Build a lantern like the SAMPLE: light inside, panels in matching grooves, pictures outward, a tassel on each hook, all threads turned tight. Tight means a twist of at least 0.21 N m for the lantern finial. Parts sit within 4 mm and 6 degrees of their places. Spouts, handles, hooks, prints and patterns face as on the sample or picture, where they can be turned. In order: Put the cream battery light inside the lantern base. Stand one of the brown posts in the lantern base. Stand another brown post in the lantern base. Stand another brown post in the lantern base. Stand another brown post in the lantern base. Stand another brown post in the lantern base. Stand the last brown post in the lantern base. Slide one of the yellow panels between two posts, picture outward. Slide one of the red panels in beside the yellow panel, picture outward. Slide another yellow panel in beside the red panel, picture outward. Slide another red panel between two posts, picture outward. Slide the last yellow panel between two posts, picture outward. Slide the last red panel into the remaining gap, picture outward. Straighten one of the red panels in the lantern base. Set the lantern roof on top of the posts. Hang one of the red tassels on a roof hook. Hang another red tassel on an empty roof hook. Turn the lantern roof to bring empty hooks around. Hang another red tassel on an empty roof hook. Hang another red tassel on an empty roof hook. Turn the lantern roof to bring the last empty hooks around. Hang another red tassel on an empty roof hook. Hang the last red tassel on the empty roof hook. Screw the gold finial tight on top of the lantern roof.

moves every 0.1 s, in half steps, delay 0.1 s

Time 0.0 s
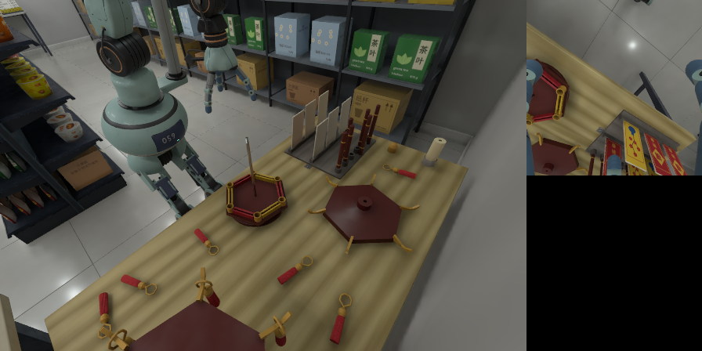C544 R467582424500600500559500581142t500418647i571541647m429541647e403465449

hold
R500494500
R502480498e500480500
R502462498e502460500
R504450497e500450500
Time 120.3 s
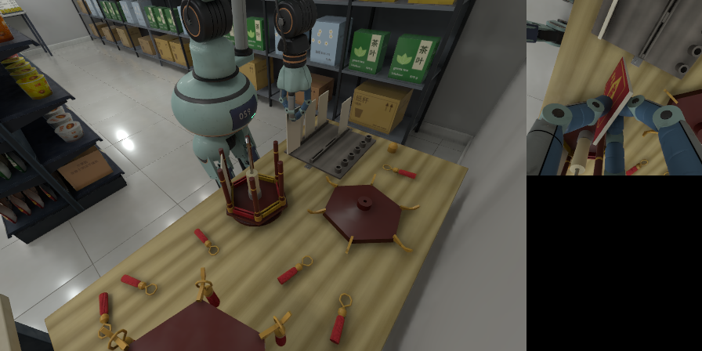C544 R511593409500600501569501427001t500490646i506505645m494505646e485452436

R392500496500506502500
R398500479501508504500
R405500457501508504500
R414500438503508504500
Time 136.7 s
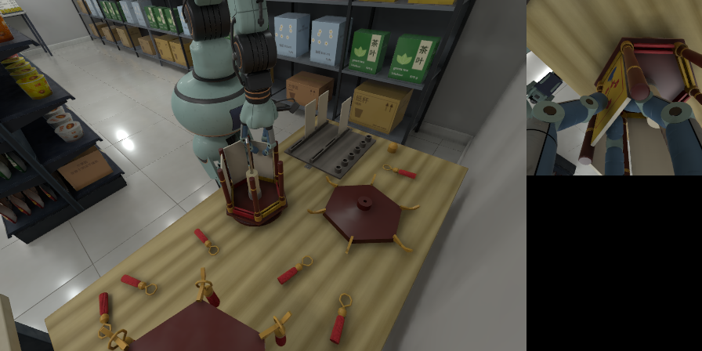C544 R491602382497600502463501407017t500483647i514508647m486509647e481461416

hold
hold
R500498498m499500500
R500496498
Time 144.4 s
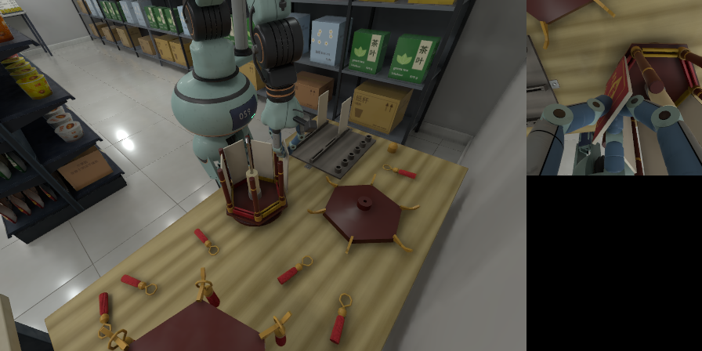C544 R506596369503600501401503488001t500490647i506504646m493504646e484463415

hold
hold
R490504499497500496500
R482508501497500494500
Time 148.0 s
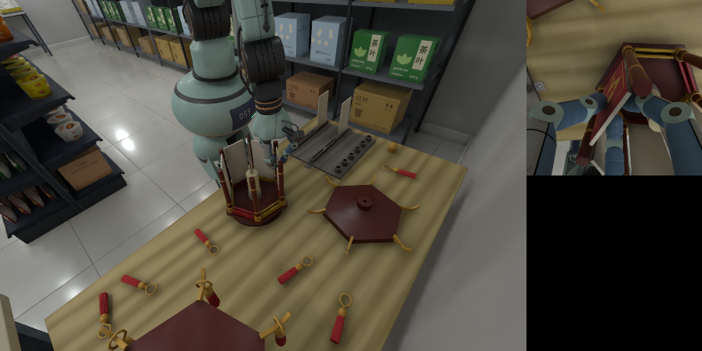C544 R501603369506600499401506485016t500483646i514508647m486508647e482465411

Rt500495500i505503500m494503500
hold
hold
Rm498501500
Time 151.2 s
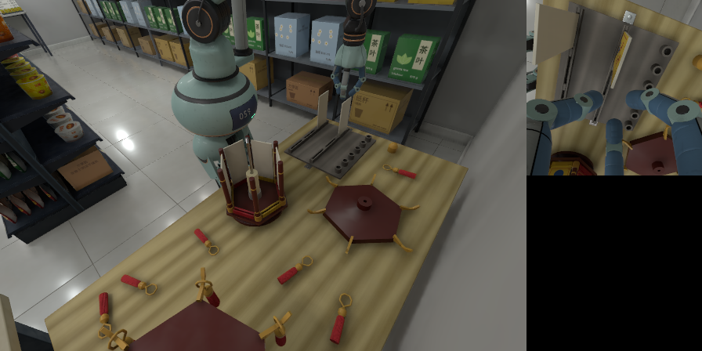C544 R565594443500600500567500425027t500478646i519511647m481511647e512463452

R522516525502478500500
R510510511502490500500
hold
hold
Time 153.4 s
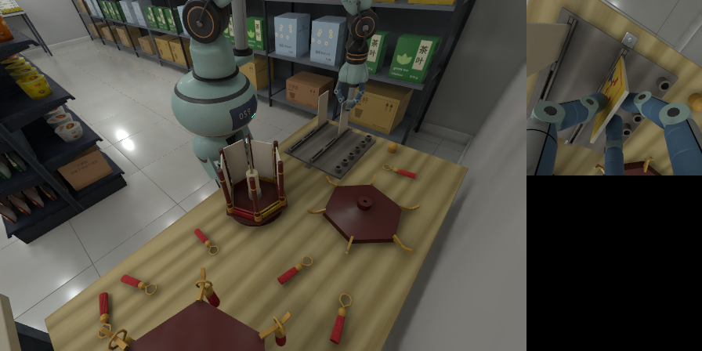C544 R568608446500600500573500432013t500485647i511507647m487507647e522472452

Rt500506500i495497500m505498500
Rt500501500i495497500m505497500
Ri499499499m506497499
Rm506496499
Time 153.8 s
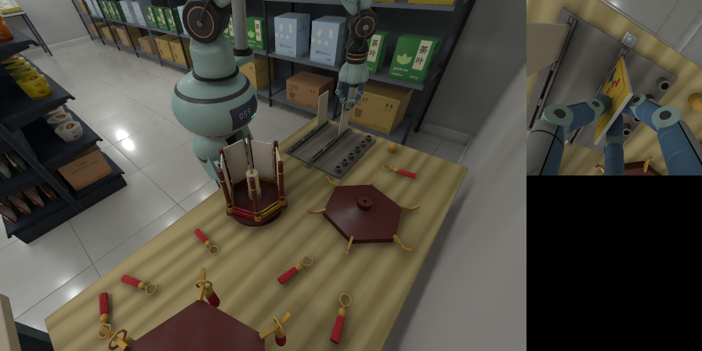C544 R569608446500600500573500432006t500488648i508505648m491506648e522472452

Rt500509496i492495495m506496496
Rt500513494i486491491m512493491
Rt500517492i481489488m516490488
R500496500m516490488
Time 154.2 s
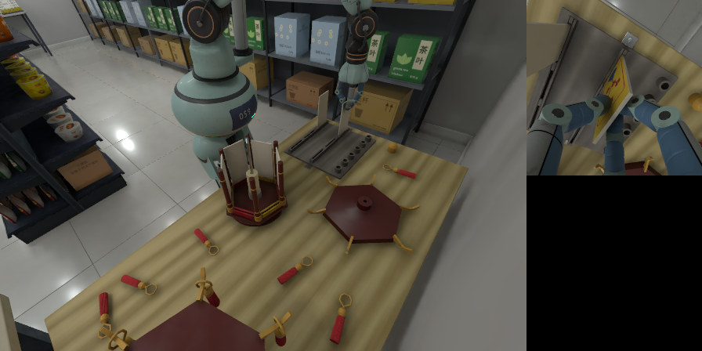C544 R568608446500600500573500432001t500489647i506505647m493505647e522472452

R497476496500504500500
R493454491500510500500i484489489
R478446471500528500500
R462446451500548500500
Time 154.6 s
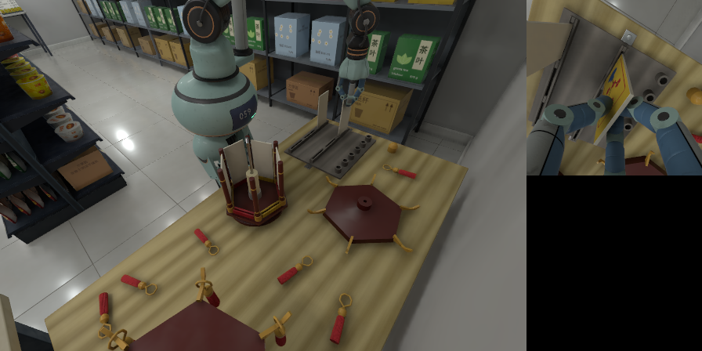C544 R567602444500600500569500428001t500490647i505505646m494505646e516467451

R454450434500562502500
R450454424500570502500
R453460416500574500500
R458468409500576500500
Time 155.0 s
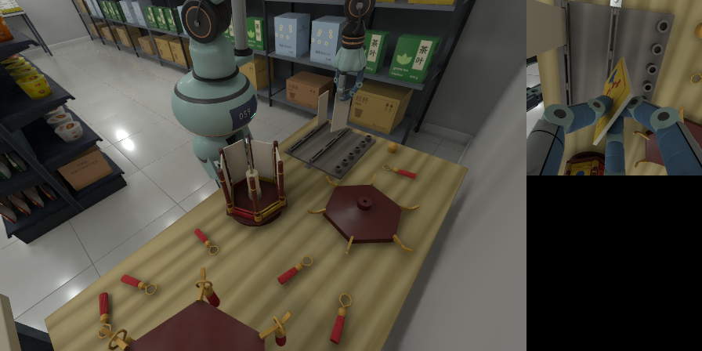C544 R557591429501600501527500404001t500490647i505505646m494505646e504459445

R470478403500576502500
R481488398500576502500
R491498396500572500500
R497504395500572500500
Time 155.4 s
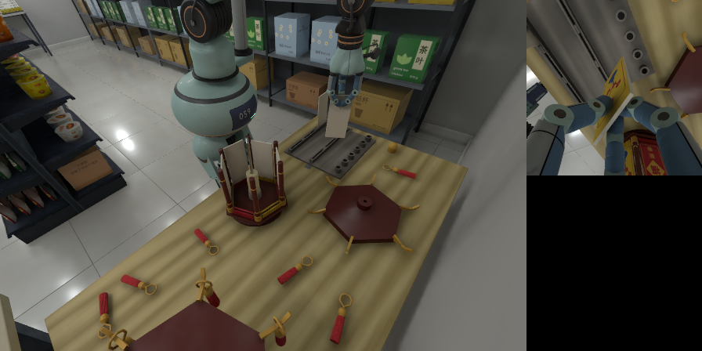C544 R551587407501600501470501405000t500490647i505505646m494505646e501460436

R499508395498572500500
R497508395498572500500
R489508399500572500500m515490489
R478508404500574500500
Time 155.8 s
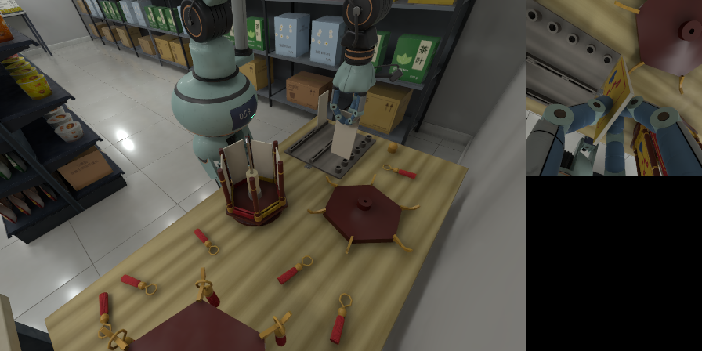C544 R550588384501600501424502435000t500490647i505505646m494505646e502467424

R459508413498576498500
R441506426498574498500
R422506439498574500500
R412506450498574500500
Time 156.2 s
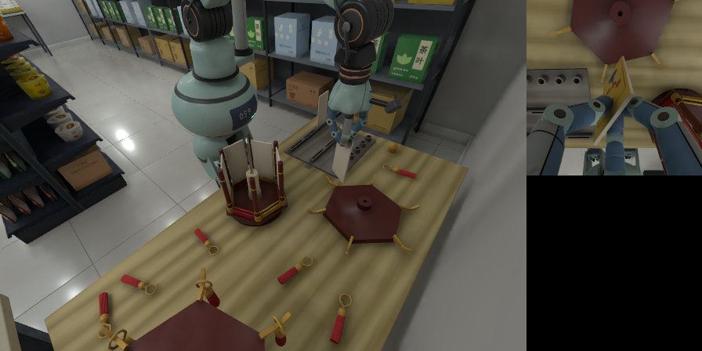C544 R539590366503600500401502486001t500490647i505505646m494505646e497469416

R407504457500572498500
R403504460500570500500t499515492m514490490
R401504460500570500500
R405504461498568500500
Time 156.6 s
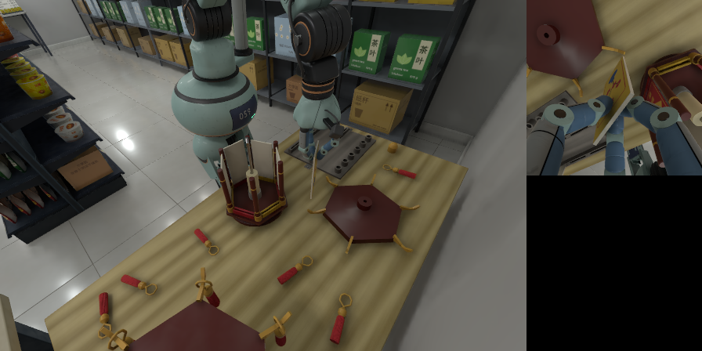C544 R519591357503600498408503540001t500490647i505505646m494505646e487467411

R412504462498564500500
R421506469500558502500
R443516484500538502500
R465522497500520500500
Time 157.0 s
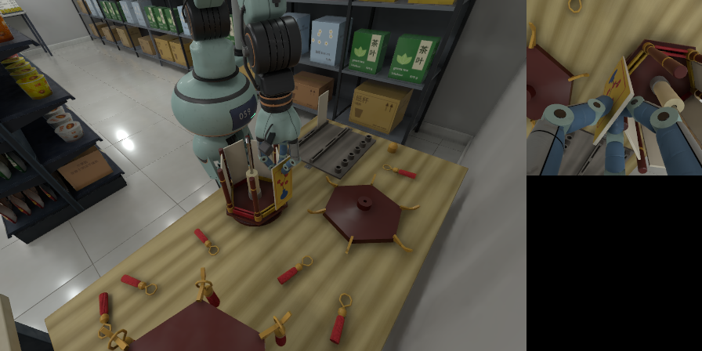C544 R500592349502600497436504577000t500490647i505505646m494505646e480467408

R486514502
R496504501498502502500
hold
hold
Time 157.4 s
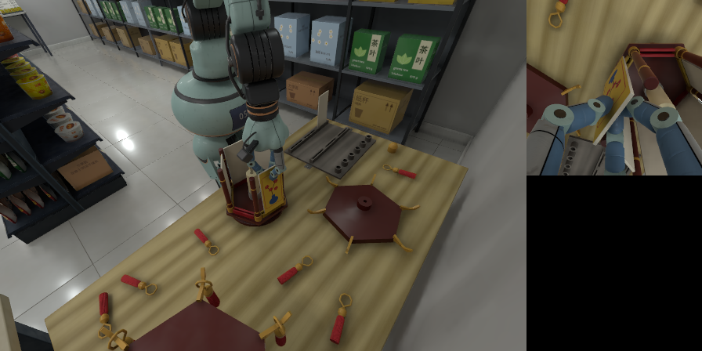C544 R497595349501600496441504580000t500490647i505505646m494505646e479467407

R499508506500496502500
R494516511502494502500
R492512513
R490504514500498500500
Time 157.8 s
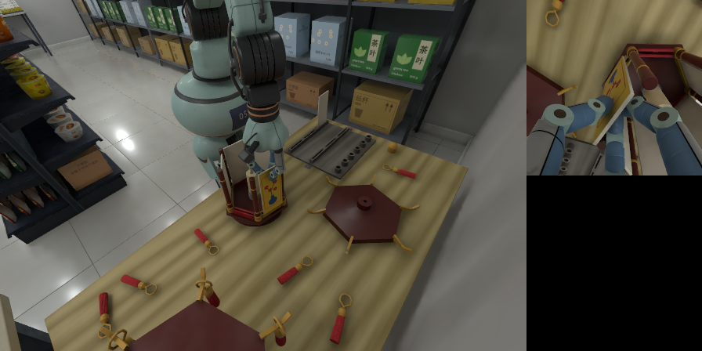C544 R496597351501600497439503579000t500490647i505505646m494505646e479468406

R493500509
hold
R500500500t499515492i483488488m513490491
Rt499515492
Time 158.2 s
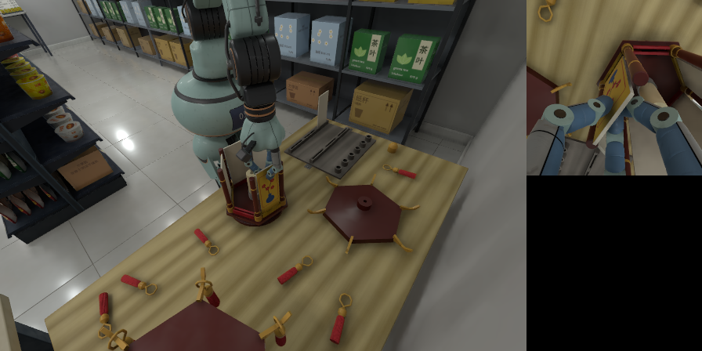C544 R495597352501600497438503578000t500490647i505505646m494505646e479467407

Rt499515492
Rt499515491
R500504500498500502500t499515491
R500510500t499515491
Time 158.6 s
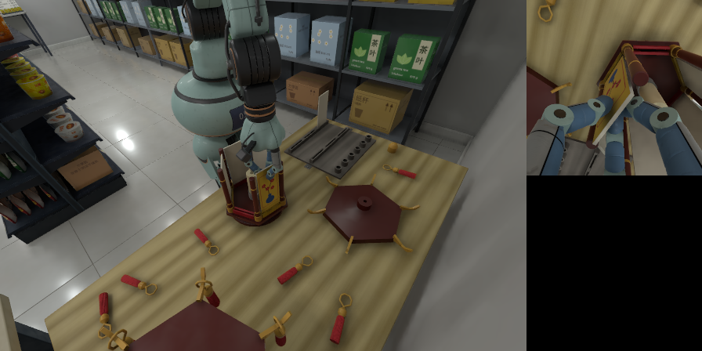C544 R495597352501600497438503579000t500490647i505505646m493505647e479467407

R500514502t498515492
R500516500t498515492
R500514500500498500500t498515492m514491491
R500512500500494500500t498515492
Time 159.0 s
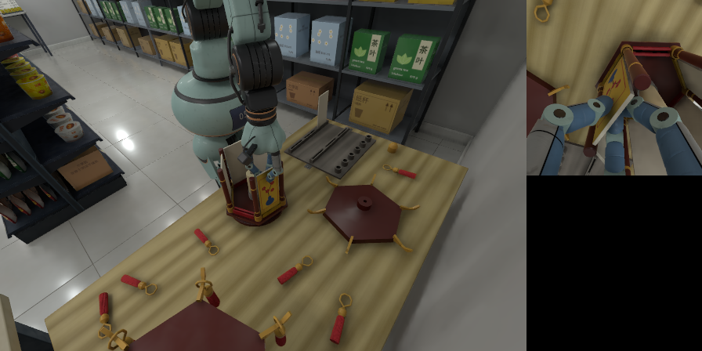C544 R495601352500600496438503578000t500490647i505505646m493504647e480469405

R500510500500492500500t498515492
R500504500500494500500t498515491i484488488
Rt498515492
Rt498515492
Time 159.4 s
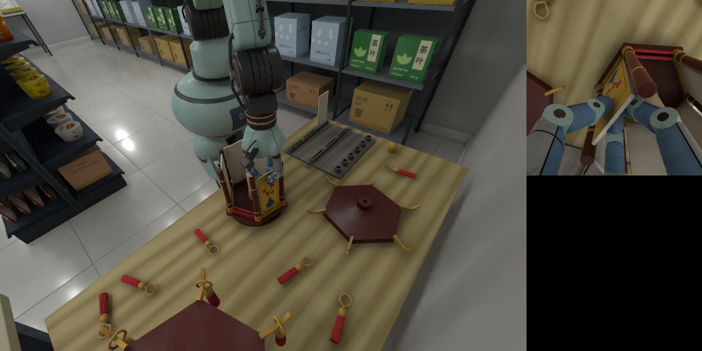C544 R495602352500600496434503575000t500490647i505505646m493504647e480470405

R500502500t498515492
Rt499512494i488491492m511493493
Rt500504498i496497498m504498498
Rt500499500i501500500m499501500
Rt500497500i503501500m497501500
Rt500495500i504502500m496502500
Rt500493500i509504500m494503500
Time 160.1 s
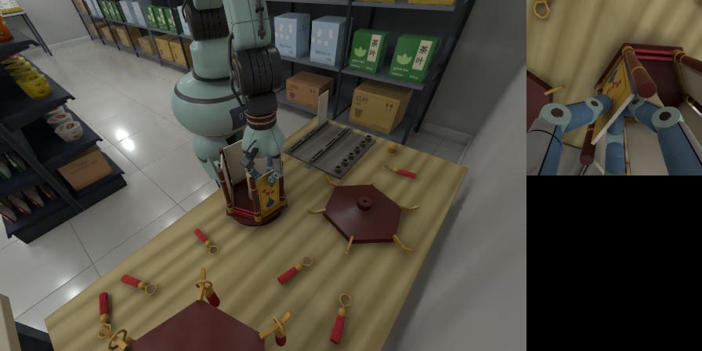C544 R495602352500600496434503575006t500487647i507506647m491506647e480470405

Rt500494500i509503500
Rt500499500i505501500
hold
hold
